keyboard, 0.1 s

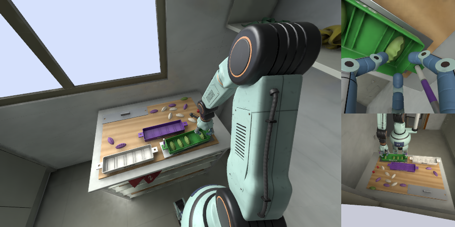R 212 649 406, 14 99 5, 92 -15 37, 36, tips 0 -26 146, 23 13 146, -23 13 146. Base. Camera 1552, 0 76 65, 100 0 0

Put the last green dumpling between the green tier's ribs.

> a3 r9 w5 q1 z3
